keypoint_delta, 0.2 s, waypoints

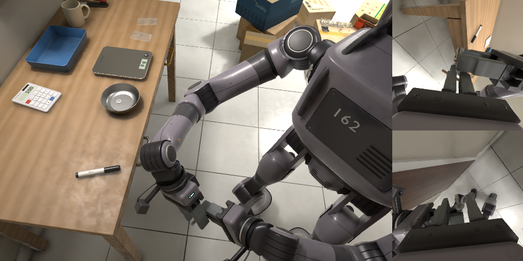R 34 669 193, 43 82 -38, -62 57 54, 40. L 63 671 215, -62 58 53, -44 -81 38, 12. Camera 798, 4 83 56, 100 -5 0

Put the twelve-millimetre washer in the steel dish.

R500500500487512511513488489 L500500500505509496495490505
